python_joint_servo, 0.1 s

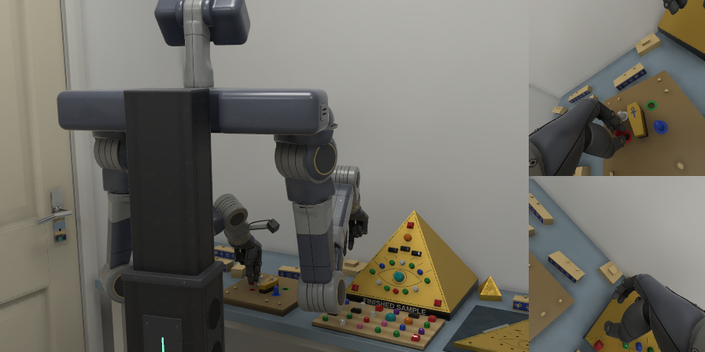R joints 30 11 -24 120 7 -93 -2, 442 -227 931, 0 0 -100, 100 0 0, 40, tips 15 19 125, 23 74 125, 7 74 125, -10 40 66, -21 39 60. L joints -21 0 -28 112 -27 -87 44, 362 9 854, 0 0 -100, -100 -1 0, 4, tips 15 -37 124, 24 -54 126, 5 -58 125, -10 -43 56, -22 -42 51. Torso joints 609. Base. Camera -1164 -520 1423, 94 30 -18, 30 -95 -2
right.servo_j([0.522, 0.188, -0.426, 2.097, 0.127, -1.619, -0.028])
right.gripper.move(0.040)
right.move_thumb(0.015, 0.019, 0.125)
right.move_index(0.023, 0.074, 0.125)
right.move_middle(0.007, 0.074, 0.125)
right.move_ring(-0.010, 0.040, 0.066)
right.move_little(-0.021, 0.039, 0.060)
left.servo_j([-0.361, 0.005, -0.482, 1.956, -0.471, -1.510, 0.774])
left.gripper.move(0.004)
left.move_thumb(0.015, -0.037, 0.124)
left.move_index(0.024, -0.054, 0.126)
left.move_middle(0.005, -0.058, 0.125)
left.move_ring(-0.010, -0.043, 0.056)
left.move_little(-0.022, -0.042, 0.051)
torso.move(0.609)
base.move(0.000, 0.000, 0.000)

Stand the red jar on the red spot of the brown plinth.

right.move_middle(0.007, 0.074, 0.126)
right.move_little(-0.022, 0.039, 0.059)
left.servo_j([-0.357, -0.012, -0.478, 1.939, -0.475, -1.478, 0.778])
left.gripper.move(0.000)
left.move_thumb(0.017, -0.047, 0.120)
left.move_index(0.022, -0.048, 0.124)
left.move_middle(0.006, -0.052, 0.123)
left.move_ring(-0.010, -0.043, 0.055)
